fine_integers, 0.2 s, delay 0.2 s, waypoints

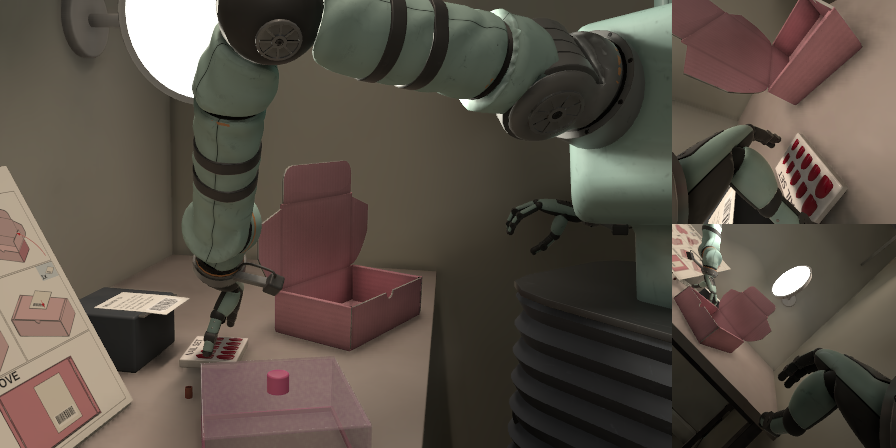R 385 -163 886, 44 43 -79, 55 56 62, 43, tips 12 11 104, 18 67 105, 4 67 105. L 397 452 809, 17 17 -97, -78 63 -2, 81, tips 13 19 98, 18 -97 101, 4 -99 100. Base. Camera -393 829 1120, 80 -58 -17, -58 -81 3
38473,-16269,88639,10436,25449,8741,4324,1235,1145,10409,1785,6744,10512,373,6714,10540,39742,45168,80883,-12575,26250,1233,8060,1272,1913,9812,1783,-9695,10072,381,-9870,10027,0,0,0

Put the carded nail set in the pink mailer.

38425,-16314,88631,10429,25477,8733,4338,1243,1123,10409,1780,6803,10503,377,6766,10506,39598,45140,78834,-12610,26278,1197,8060,1274,1991,9785,1740,-9954,9835,384,-9874,10021,7,19,3
